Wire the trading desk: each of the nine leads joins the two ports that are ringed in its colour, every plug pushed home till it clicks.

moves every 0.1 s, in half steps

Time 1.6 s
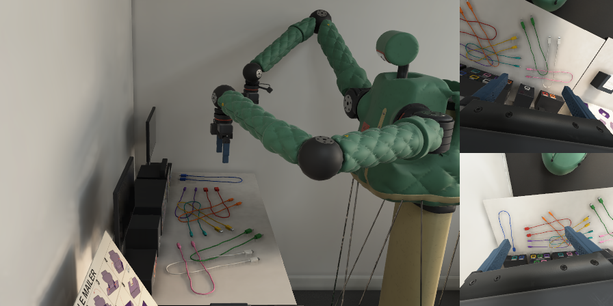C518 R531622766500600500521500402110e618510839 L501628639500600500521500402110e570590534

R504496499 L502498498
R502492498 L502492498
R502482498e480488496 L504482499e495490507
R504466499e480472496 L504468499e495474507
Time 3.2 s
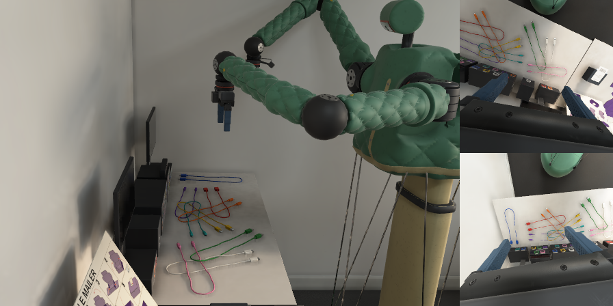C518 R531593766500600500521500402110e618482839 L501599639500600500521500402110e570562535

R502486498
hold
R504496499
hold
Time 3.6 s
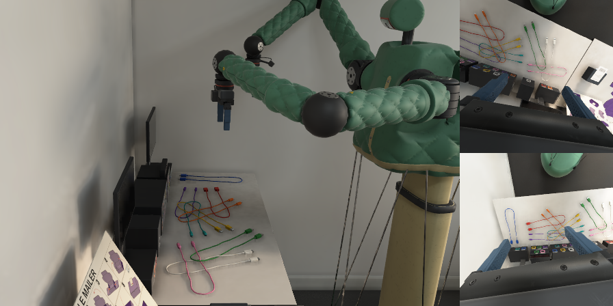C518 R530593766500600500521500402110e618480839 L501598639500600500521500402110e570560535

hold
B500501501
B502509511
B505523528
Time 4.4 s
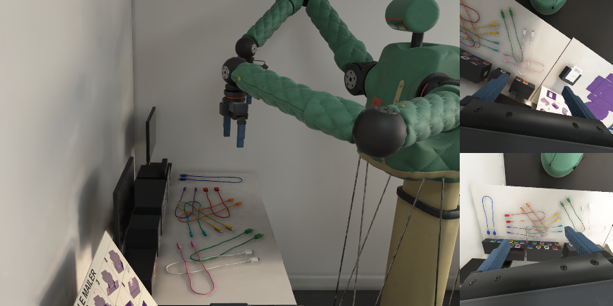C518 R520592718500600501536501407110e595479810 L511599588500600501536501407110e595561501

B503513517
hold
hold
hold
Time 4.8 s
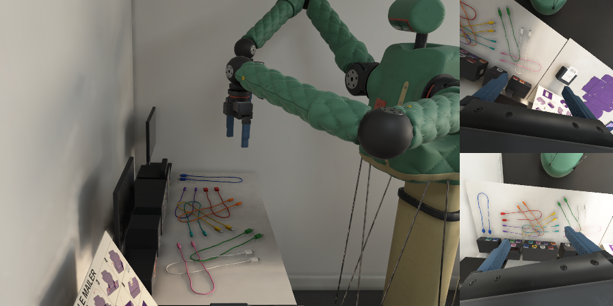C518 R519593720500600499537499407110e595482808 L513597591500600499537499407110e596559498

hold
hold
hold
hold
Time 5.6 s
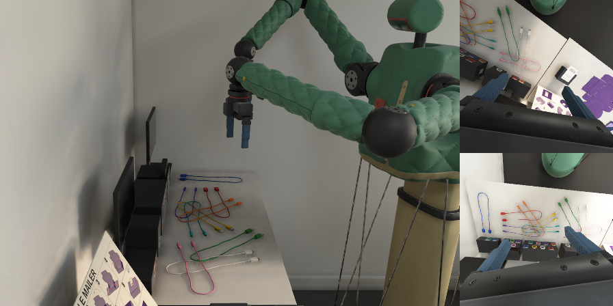C518 R520596719501600500538500408110e592481805 L513598588500600500538499407110e598560497

R512580516504498499500
R518596514504496497500e439526484
R526606519504496497500
R533604526502500496500
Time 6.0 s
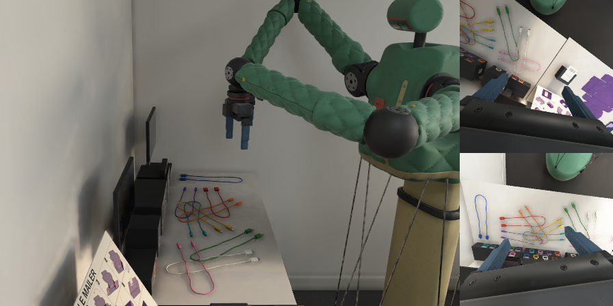C518 R523618723503600503540502408110e583485804 L512599586500600500538500407110e599560496

R543602530501502496500
R549598530499504496500e455548504
R553600529499504496500
R555598525497506496500
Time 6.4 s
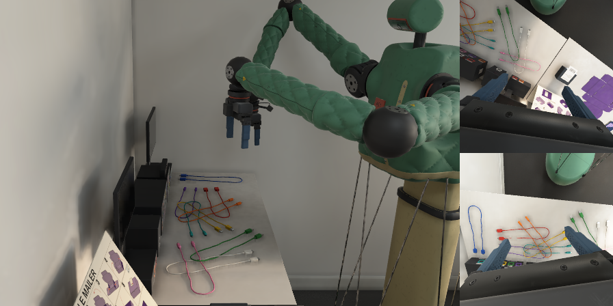C518 R533641729507600502538499407110e576495806 L513598588500600500538500407110e599560496

R560594518495508495500
R563590514495508495500e469574518
R565590510493510495500e475580523
R568590507491512495500e486592534
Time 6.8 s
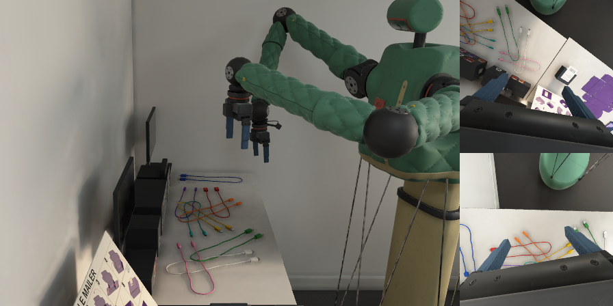C518 R546661732511599496531493405110e571509811 L513599587500600500538500407110e599560496

R572592503489514495500e495606542
R573590497488516497500
R572588487486518496500
R571586477484518496500
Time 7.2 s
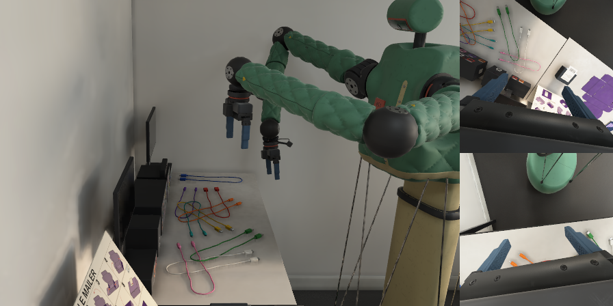C518 R561682731513598485518482403110e573531821 L513598587500600500538500407110e599560496

R569584464482518498500
R566580456482520500500
R561576447482522502500
R558572439482522502500
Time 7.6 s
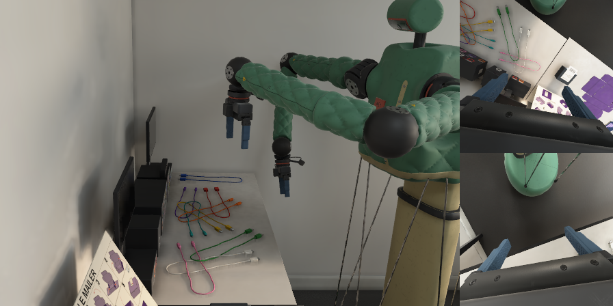C518 R574700720510595469504469405110e585562831 L513598587500600500538500407110e599560496

R553566430482522502500
R548558425482524502500e582652506
R542552421483526504500e573640493
R537550414483528504500
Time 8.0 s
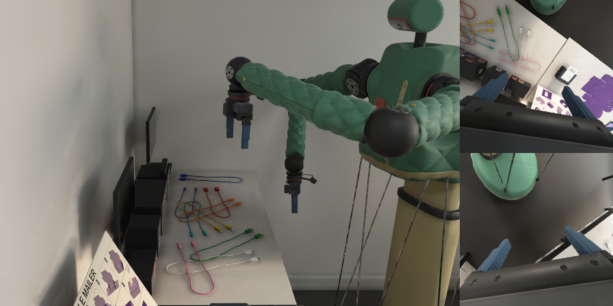C518 R584713704502590456487457411110e604595834 L513598587500600500538500407110e599560496

R533544411486532502500e590644475
R532538405488540502500e581640462
R528530405487544504500e587634452
R520520420490544503500e605622449
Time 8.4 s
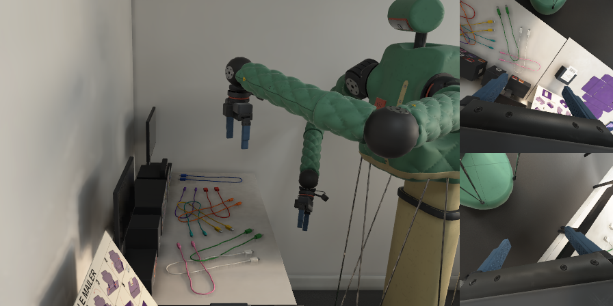C518 R590721684486585449463448423110e624625826 L513598587500600500538500407110e599560496

R514514437494544501500e624612443
R512510453498546500500e633600436
R510508467500548498500e636586432
R510504485501548496500e629566434
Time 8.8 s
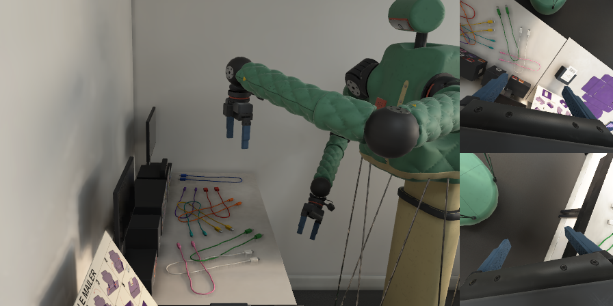C518 R592724675470585456438448442110e653647813 L513598587500600500538500407110e599560496

R512502500502550496500e628552431
R515502512507550495500e621540433
R518500520507548495500e615530432
R522500531509548493500e613520432
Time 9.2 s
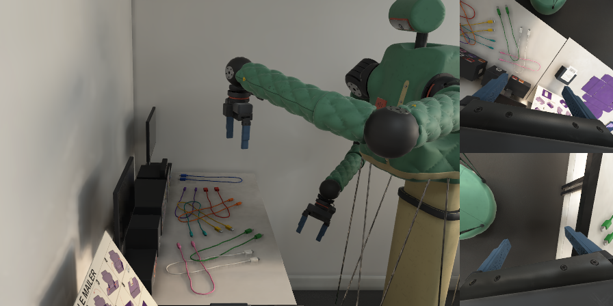C518 R595725678461588472418453467110e681655800 L513599587500600500538500407110e599560497

R527498542511548493500e607512433
R532496548511548493500e603502434
R534498549511544493500e592498441
R529496540509534495500
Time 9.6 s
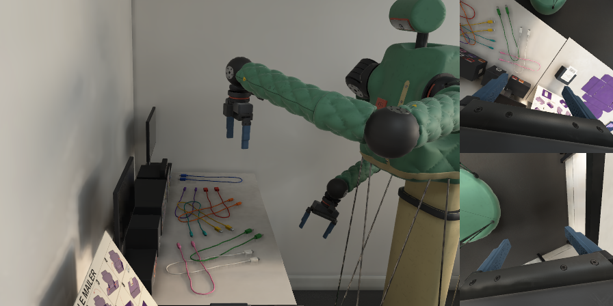C518 R601724688460591492409459493110e704654787 L513598587500600500538500407110e598560497

R520496531506524497500
R510496515504510499500
hold
hold
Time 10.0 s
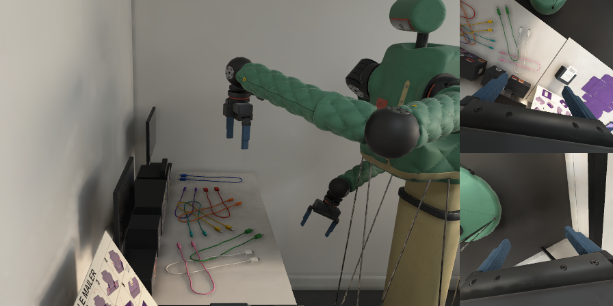C518 R603724691460592497408460498110e710653783 L513599587500600500538500407110e598561497

hold
hold
R504498501
hold
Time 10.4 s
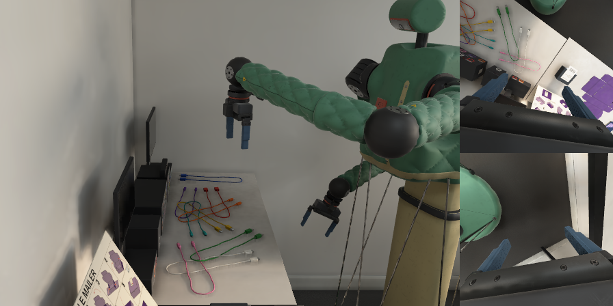C518 R603724691460592497408460498110e711653783 L513598587500600500538500407110e598561497

R504496499
hold
R502498500
hold
R502498500500502500500 L504498501500500500460
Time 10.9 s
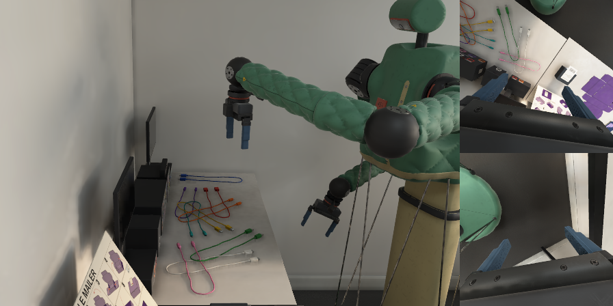C518 R603724691460592497408460498110e711653783 L513598587500600500538500407110e598561497

R501498496498508500500 L512516502499498504460
R499498492494518499500 L522542501497496508460
R499498490490530497500e529520443 L536568499495494511460
R503500490489540495500e540520424 L545586498494492515468
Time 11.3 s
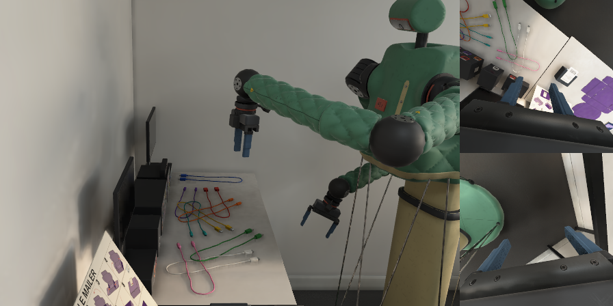C518 R603724689462592499409462516110e716655775 L518610587494600497541500409043e601565494

R505502493491540495500e544518423 L551598498494490517500
R508502499494530497500e532512440 L549596498492490517500
R506500501496516498500 L548596500492492517500
R502500502498506500500 L548598502492492517500
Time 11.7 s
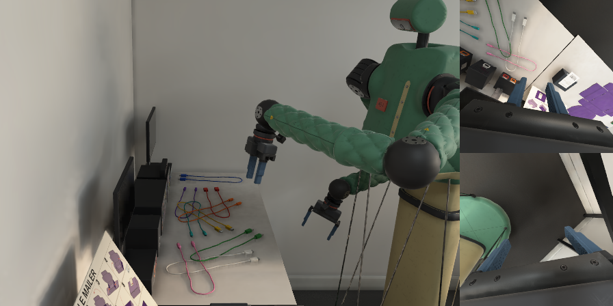C518 R604725688464593502413466535110e723657763 L528632586481598490547500412040e609575489

L548598504492490515500e526548489
L546594502490490515500
L540576501492494513500
L532558502495496509500
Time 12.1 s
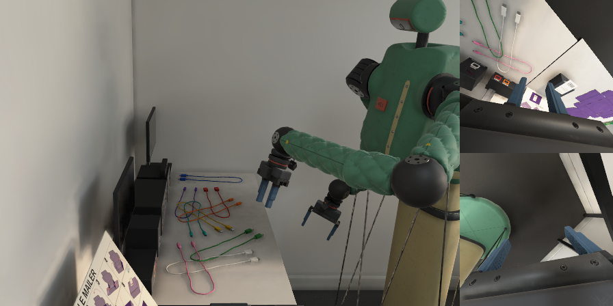C518 R604725688464593502413466535110e723656763 L537650586472595484552501415040e614586487

L516528502
L506508503498498502500
L502498502
hold
hold
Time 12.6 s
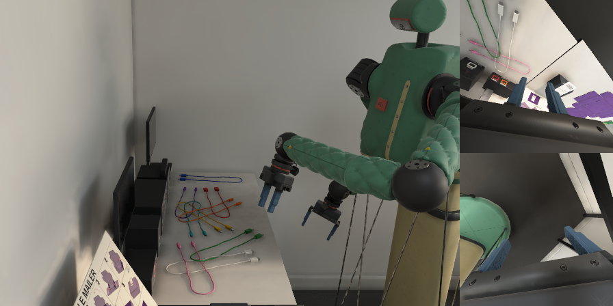C518 R604725688464593502413466535110e723656763 L538653586471594482553500415040e615588487

hold
R502498502 L502496502
R499498504 L501494504
hold
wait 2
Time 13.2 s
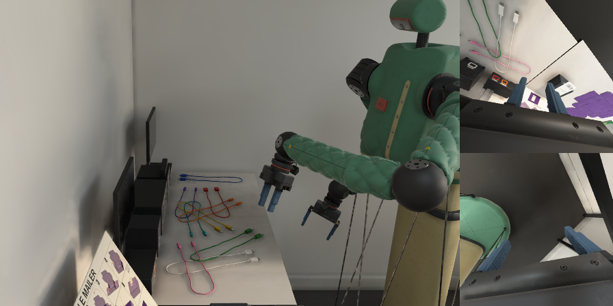C518 R604725689464593502413466535110e723656763 L538653586471594482553500415040e615588487

B500498499
B501493495
R502498502 B502486489
B503477483
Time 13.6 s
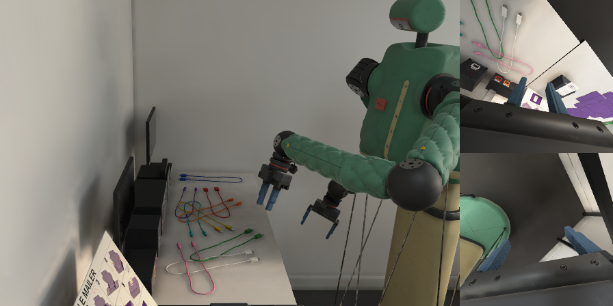C518 R603724692464593503413465536110e723656765 L536653591470594483552501415040e610588491

B503468476
B504460470
B505454465
L504496502 B505449462
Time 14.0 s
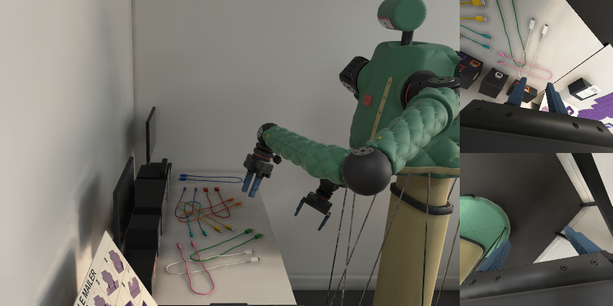C518 R598725714464593506417466544110e725656776 L523653619469594485544500410040e588588514

B505444458
B505441456
B505438453
B505437452
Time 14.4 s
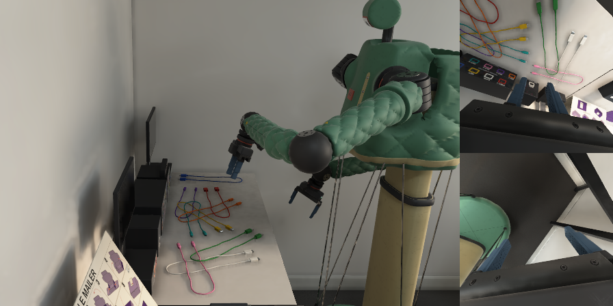C518 R596725747465593510423466554110e729656792 L508653663468594489532500405040e559588549

B506438452
B506440455
B505443458
B504449461
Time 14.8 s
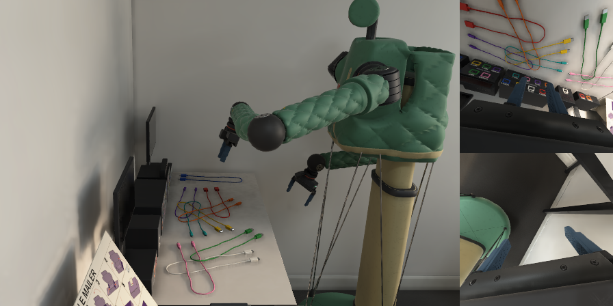C518 R597725783467593514431466564110e735656808 L499653711467594493519500402040e534588591

B504454464
B504460470
B504468476
B503476482
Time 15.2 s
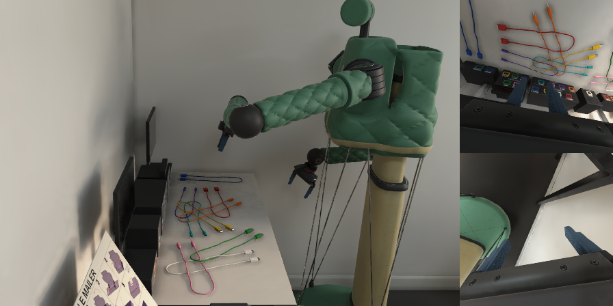C518 R601725806469593517438466570110e741656818 L497653744466594496510500400040e520588620

B502484488
hold
hold
hold
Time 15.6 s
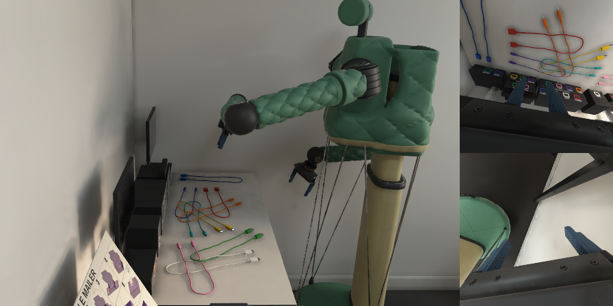C518 R602725811469593518439466572110e742656820 L496653751466594497508500400040e518588627

hold
hold
hold
L488514515500518502488
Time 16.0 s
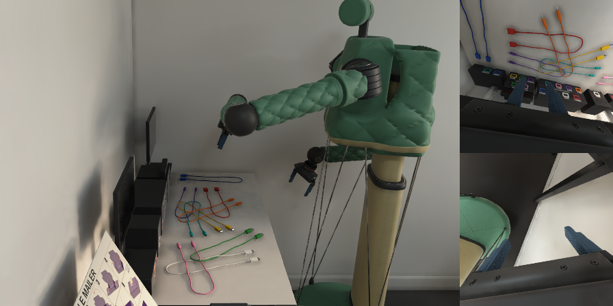C518 R602725811469593519439466571110e742656821 L496653751466594498508500400040e518588628

L471532525500536502500
L456548533499554504500
L447558540501564504500e497506510
L442562541501568504500e495502511
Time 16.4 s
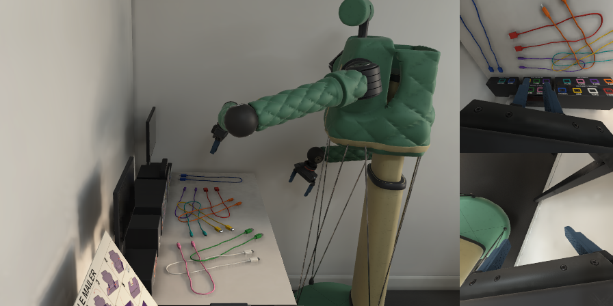C518 R602725811469593518439466571110e742656821 L487663757465593510472500404028e517590629

L442564543501572504500e492502517
L442562545503572504500e491508521
L444562545503570504500e489508527
L444562543503570504500e483504540
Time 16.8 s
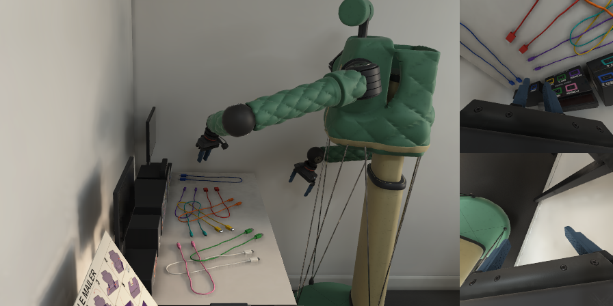C518 R602725811469593519439466571110e742656821 L474677766473592528427500431028e515591634

L446558544506568503500e480502548
L449554540506562503500e474496559
L451552536504558502500e478508562
L453552534504556502500e486530561
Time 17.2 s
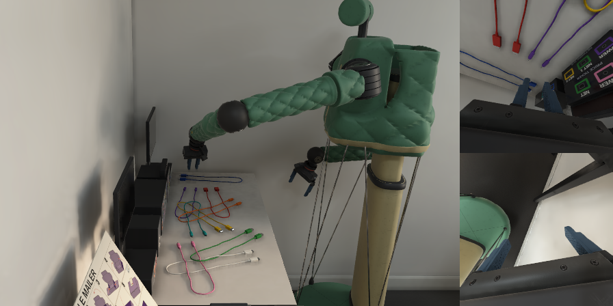C518 R602725811469593519439466571110e742656821 L463690775488591540404500472028e511590645

L458560533504556501500
L462564529504550501500
L478564517502530502500
L493554505500512502500
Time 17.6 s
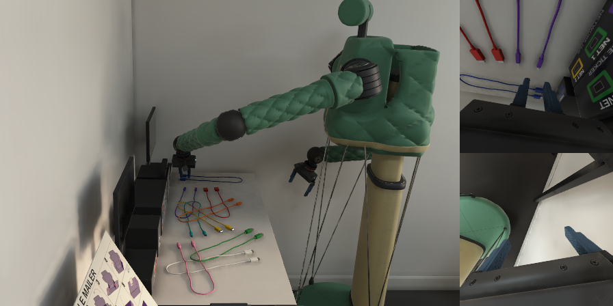C518 R602725811469593518439466571110e742656821 L454704781503590544400501505028e510603657

L502526500500504502500e502520518
L502504498
hold
hold
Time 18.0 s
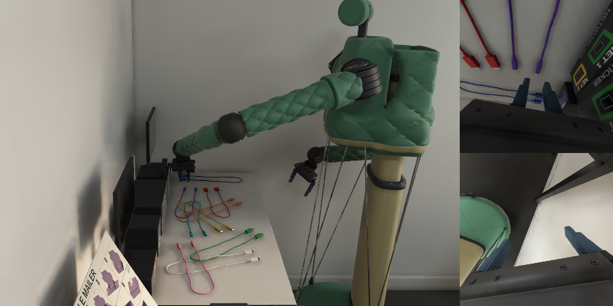C518 R602725811469593518439466571110e743656821 L454708781503590544400500507028e511605659

L502520498
L500542498500498500500
L502550496
L501542496500498500500e508528519
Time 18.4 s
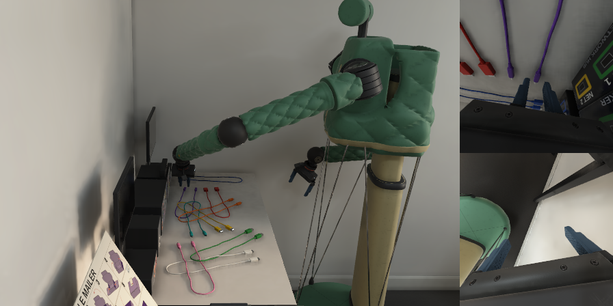C518 R602725811469593518439466571110e742656821 L454714781503590544400500506028e512610660

L502524498
L502506500
hold
L502496498
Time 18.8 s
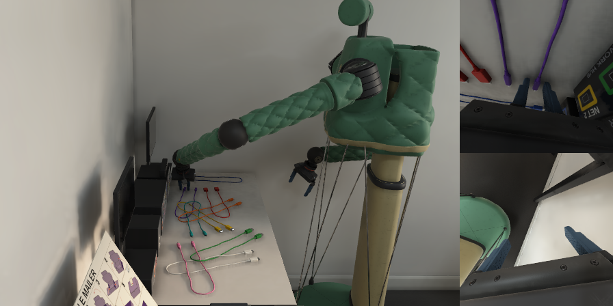C518 R602725811469593518439466571110e743656821 L454719780503590544400500506028e512611662

hold
hold
L502496500500500502472
hold
hold
